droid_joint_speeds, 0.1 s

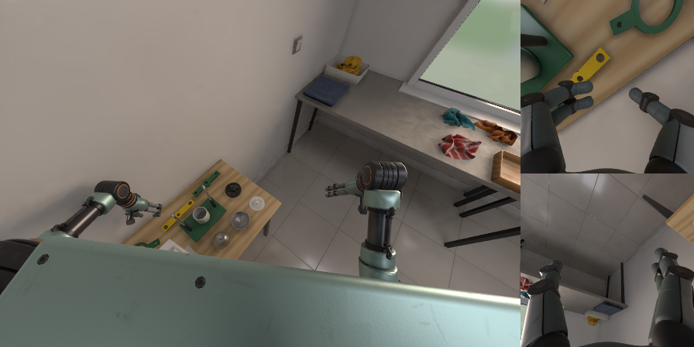R joints 0 7 127 1 -110 -89, 436 -283 313, 27 -11 -96, 1 99 -11, 126, tips 0 -75 146, 12 74 147, -12 74 147. L joints -19 52 85 54 -69 -80, 320 534 130, -1 -1 -100, -25 97 0, 47, tips 0 39 138, 12 -26 131, -12 -26 131. Torso joints 945. Base. Camera 121 10 892, 53 6 -85, 12 -99 0

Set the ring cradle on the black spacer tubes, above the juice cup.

[0.00, 0.00, -0.01, 0.00, 0.00, 0.00, 0.00, 0.000, 0.000, 0.000, 0.000, 0.000, 0.000, 0.000, 0.000, 0.000, -0.61, 0.34, -0.16, 0.50, 0.70, 1.09, 0.73, 0.000, -0.023, -0.003, 0.000, 0.016, 0.001, 0.000, 0.023, -0.001, 0.000, 0.000, 0.000, 0.00]
